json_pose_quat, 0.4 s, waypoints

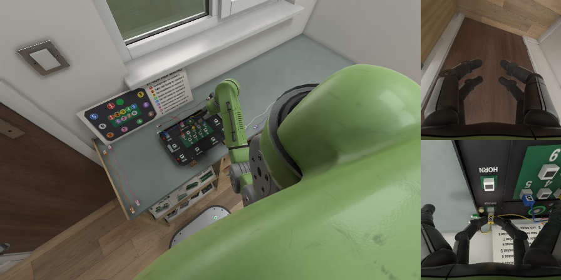R 516 -363 51, 42 0 -91, 2 100 1, 126, tips 18 -98 131, 18 104 128, -18 11 146, -18 -12 147. L 426 495 147, 48 13 -87, -27 96 0, 30, tips 18 23 147, 18 -23 146, -18 -23 147, -18 23 147. Base. Camera 85 -39 729, 39 -29 -87, -60 -80 0
{"right": {"position": [0.516, -0.363, 0.051], "rotation": [0.215, 0.014, 0.977, 0.004], "gripper": 0.126, "thumb": [0.018, -0.098, 0.131], "index": [0.018, 0.104, 0.128], "middle": [-0.018, 0.011, 0.146], "ring": [-0.018, -0.012, 0.147]}, "left": {"position": [0.426, 0.495, 0.147], "rotation": [0.256, -0.132, 0.957, 0.033], "gripper": 0.030, "thumb": [0.018, 0.023, 0.147], "index": [0.018, -0.023, 0.146], "middle": [-0.018, -0.023, 0.147], "ring": [-0.018, 0.023, 0.147]}, "base": [0.000, 0.000, 0.000]}

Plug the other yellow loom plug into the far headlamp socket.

{"right": {"position": [0.516, -0.362, 0.046], "rotation": [0.214, 0.014, 0.977, 0.003], "index": [0.018, 0.103, 0.128], "middle": [-0.018, 0.003, 0.143], "ring": [-0.020, -0.004, 0.143]}, "left": {"index": [0.018, -0.023, 0.147]}}
